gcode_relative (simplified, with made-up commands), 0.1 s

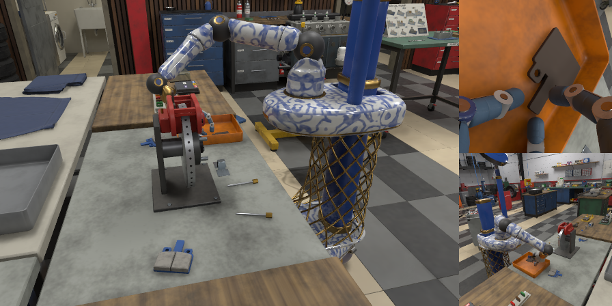R 450 9 806, -64 24 -73, -21 86 46, 29, tips 0 -21 145, 20 12 147, -20 12 147. Base. Camera 631 1157 1318, -20 -87 -46, -97 23 -1

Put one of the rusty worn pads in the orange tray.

G91 G1 X-1.2 Y0.6 Z8.0 A0.0 B0.0 C0.0 S26.0
M100 (thumb) 0.0 5.9 -2.0
M100 (index) -4.0 -2.0 -2.0
M100 (middle) 4.9 -2.8 -2.0
